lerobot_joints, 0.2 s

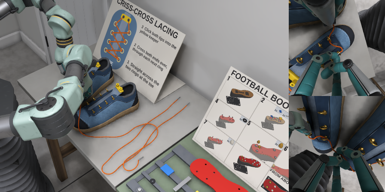R joints 104 18 -99 97 -94 85 -55, 467 18 81, -7 25 -97, 25 -93 -26, 11, tips 0 24 113, 8 2 146, -7 3 146. L joints 105 37 -96 111 -103 96 -104, 447 115 91, -3 -17 -99, -85 -52 11, 10, tips 0 -28 103, 6 -3 144, -5 -3 144. Torso joints 203. Base. Camera 461 -954 1000, 18 69 -70, 97 -26 0
{"right_j1.pos": 104.4, "right_j2.pos": 18.4, "right_j3.pos": -98.9, "right_j4.pos": 96.8, "right_j5.pos": -94.0, "right_j6.pos": 84.6, "right_j7.pos": -54.6, "right_grip.pos": 7, "right_thumb_x.pos": 0.0, "right_thumb_y.pos": 23.7, "right_thumb_z.pos": 112.9, "right_index_x.pos": 7.9, "right_index_y.pos": 2.3, "right_index_z.pos": 145.8, "right_middle_x.pos": -7.3, "right_middle_y.pos": 2.7, "right_middle_z.pos": 145.9, "left_j1.pos": 104.9, "left_j2.pos": 36.9, "left_j3.pos": -95.5, "left_j4.pos": 110.9, "left_j5.pos": -102.7, "left_j6.pos": 96.1, "left_j7.pos": -104.3, "left_grip.pos": 7, "left_thumb_x.pos": 0.0, "left_thumb_y.pos": -28.0, "left_thumb_z.pos": 102.6, "left_index_x.pos": 5.5, "left_index_y.pos": -2.6, "left_index_z.pos": 144.3, "left_middle_x.pos": -4.5, "left_middle_y.pos": -2.7, "left_middle_z.pos": 144.3, "t1.pos": 203.1, "forward.pos": 0.0, "left.pos": 0.0, "turn_left.pos": 0.0}

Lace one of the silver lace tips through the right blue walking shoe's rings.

{"right_j1.pos": 104.3, "right_j2.pos": 18.3, "right_j3.pos": -98.9, "right_j4.pos": 96.7, "right_j5.pos": -94.1, "right_j6.pos": 84.5, "right_j7.pos": -53.9, "right_grip.pos": 0, "right_thumb_x.pos": 0.0, "right_thumb_y.pos": 24.1, "right_thumb_z.pos": 111.1, "right_index_x.pos": 3.5, "right_index_y.pos": 2.2, "right_index_z.pos": 144.4, "right_middle_x.pos": -4.2, "right_middle_y.pos": 2.3, "right_middle_z.pos": 144.0, "left_j1.pos": 104.9, "left_j2.pos": 36.9, "left_j3.pos": -95.5, "left_j4.pos": 110.9, "left_j5.pos": -102.7, "left_j6.pos": 96.1, "left_j7.pos": -104.3, "left_grip.pos": 11, "left_thumb_x.pos": 0.0, "left_thumb_y.pos": -28.1, "left_thumb_z.pos": 102.5, "left_index_x.pos": -8.2, "left_index_y.pos": -2.1, "left_index_z.pos": 137.1, "left_middle_x.pos": 11.0, "left_middle_y.pos": -0.3, "left_middle_z.pos": 135.2, "t1.pos": 203.2, "forward.pos": 0.0, "left.pos": -0.2, "turn_left.pos": 0.0}
